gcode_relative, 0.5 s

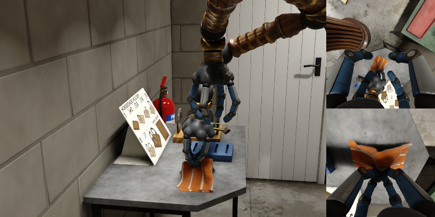R 550 19 86, 13 1 -99, 65 75 10, 4, tips 0 -12 179, 12 3 180, 0 11 180, -12 -3 179. L 459 222 332, -1 3 -100, 29 96 2, 69, tips 0 45 179, 45 0 179, 0 -44 179, -45 0 178. Base. Camera 364 1432 682, 20 -94 -26, -98 -20 -3

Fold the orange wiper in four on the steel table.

T1 G91 G1 X-1.9 Y38.3 Z78.8 A10.7 B6.9 C-0.7 S0.0
T2 G91 G1 X0.0 Y0.0 Z0.0 A0.0 B0.0 C0.0 S69.4
